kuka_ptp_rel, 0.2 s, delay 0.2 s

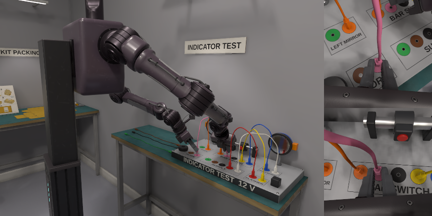R joints 41 45 -66 74 -25 -20 72, 632 -237 873, 59 20 -79, 30 -95 -1, 12. L joints 37 8 -78 76 -11 -51 67, 507 -137 873, 54 -29 -79, -46 -89 2, 12. Torso joints 864. Base. Camera -261 -948 1316, 55 81 -21, 83 -56 1

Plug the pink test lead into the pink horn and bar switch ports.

R: PTP_REL {A1 -0.10, A2 -0.61, A3 -0.19, A4 -1.20, A5 0.23, A6 0.45, A7 -0.44}
R: GRIP(0.0)
L: PTP_REL {A1 -0.12, A2 -0.69, A3 0.05, A4 -1.40, A5 -0.20, A6 0.22, A7 -0.20}
L: GRIP(0.2)
